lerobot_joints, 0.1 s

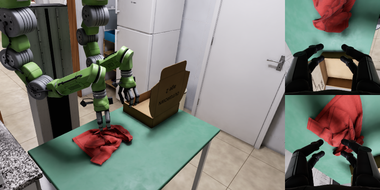R joints -28 -14 41 93 123 143 9, 428 -17 131, 15 6 -99, -79 60 -9, 46, tips 18 -31 147, 18 31 147, -18 31 147, -18 -31 147. L joints -6 -37 58 101 58 -147 58, 394 173 163, 18 0 -98, -98 11 -17, 46, tips 19 31 147, 18 -31 147, -18 -31 147, -18 31 147. Torso joints 831. Base. Camera 1081 -524 747, -57 67 -48, 73 68 7
{"right_j1.pos": -28.3, "right_j2.pos": -14.1, "right_j3.pos": 41.1, "right_j4.pos": 92.6, "right_j5.pos": 122.6, "right_j6.pos": 142.7, "right_j7.pos": 8.7, "right_grip.pos": 36, "right_thumb_x.pos": 18.2, "right_thumb_y.pos": -30.9, "right_thumb_z.pos": 146.7, "right_index_x.pos": 18.4, "right_index_y.pos": 30.8, "right_index_z.pos": 146.6, "right_middle_x.pos": -18.4, "right_middle_y.pos": 30.7, "right_middle_z.pos": 146.9, "right_ring_x.pos": -18.4, "right_ring_y.pos": -31.1, "right_ring_z.pos": 146.7, "left_j1.pos": -5.5, "left_j2.pos": -37.2, "left_j3.pos": 58.2, "left_j4.pos": 101.3, "left_j5.pos": 57.7, "left_j6.pos": -146.5, "left_j7.pos": 57.6, "left_grip.pos": 36, "left_thumb_x.pos": 18.5, "left_thumb_y.pos": 30.6, "left_thumb_z.pos": 147.0, "left_index_x.pos": 18.4, "left_index_y.pos": -31.2, "left_index_z.pos": 146.8, "left_middle_x.pos": -18.4, "left_middle_y.pos": -31.0, "left_middle_z.pos": 146.6, "left_ring_x.pos": -18.4, "left_ring_y.pos": 30.8, "left_ring_z.pos": 146.6, "t1.pos": 830.6, "forward.pos": 0.0, "left.pos": 0.0, "turn_left.pos": 0.0}

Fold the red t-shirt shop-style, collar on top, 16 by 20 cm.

{"right_j1.pos": -26.6, "right_j2.pos": -19.7, "right_j3.pos": 45.4, "right_j4.pos": 93.3, "right_j5.pos": 121.6, "right_j6.pos": 144.9, "right_j7.pos": -3.1, "right_grip.pos": 36, "right_thumb_x.pos": 18.1, "right_thumb_y.pos": -31.6, "right_thumb_z.pos": 146.7, "right_index_x.pos": 18.4, "right_index_y.pos": 31.1, "right_index_z.pos": 146.7, "right_middle_x.pos": -18.4, "right_middle_y.pos": 30.8, "right_middle_z.pos": 146.8, "right_ring_x.pos": -18.4, "right_ring_y.pos": -31.2, "right_ring_z.pos": 146.7, "left_j1.pos": -8.5, "left_j2.pos": -36.7, "left_j3.pos": 57.8, "left_j4.pos": 99.2, "left_j5.pos": 56.2, "left_j6.pos": -144.9, "left_j7.pos": 60.8, "left_grip.pos": 37, "left_thumb_x.pos": 18.1, "left_thumb_y.pos": 30.4, "left_thumb_z.pos": 146.2, "left_index_x.pos": 18.4, "left_index_y.pos": -31.5, "left_index_z.pos": 146.6, "left_middle_x.pos": -18.4, "left_middle_y.pos": -31.3, "left_middle_z.pos": 146.6, "left_ring_x.pos": -18.4, "left_ring_y.pos": 31.2, "left_ring_z.pos": 146.6, "t1.pos": 830.6, "forward.pos": 0.0, "left.pos": 0.0, "turn_left.pos": 0.0}
